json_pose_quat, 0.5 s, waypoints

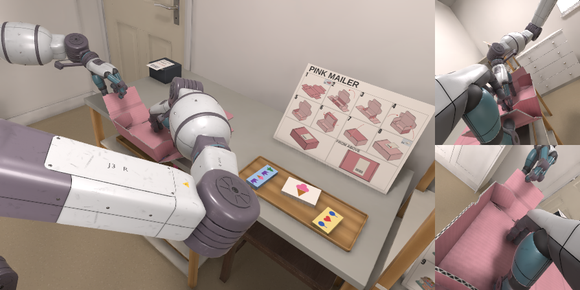R 710 -10 23, 17 1 -99, 8 100 2, 87, tips 20 4 153, 29 111 155, 5 111 155. L 657 188 97, 7 -51 -85, -11 85 -52, 29, tips 24 -24 133, 25 -92 135, 9 -54 93. Base. Camera 135 -665 641, 64 47 -60, 64 -76 9
{"right": {"position": [0.710, -0.010, 0.023], "rotation": [0.084, 0.039, 0.996, 0.007], "gripper": 0.087, "thumb": [0.020, 0.004, 0.153], "index": [0.029, 0.111, 0.155], "middle": [0.005, 0.111, 0.155]}, "left": {"position": [0.657, 0.188, 0.097], "rotation": [0.018, -0.062, 0.961, -0.269], "gripper": 0.029, "thumb": [0.024, -0.024, 0.133], "index": [0.025, -0.092, 0.135], "middle": [0.009, -0.054, 0.093]}, "base": [0.000, 0.000, 0.000]}

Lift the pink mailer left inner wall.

{"right": {"position": [0.711, -0.011, 0.009], "rotation": [0.082, 0.037, 0.996, 0.005], "gripper": 0.086, "thumb": [0.021, 0.005, 0.153], "index": [0.030, 0.110, 0.154]}, "left": {"position": [0.668, 0.119, 0.130], "rotation": [-0.004, 0.010, 0.970, -0.244], "gripper": 0.028, "thumb": [0.024, -0.024, 0.134], "index": [0.024, -0.092, 0.135]}}
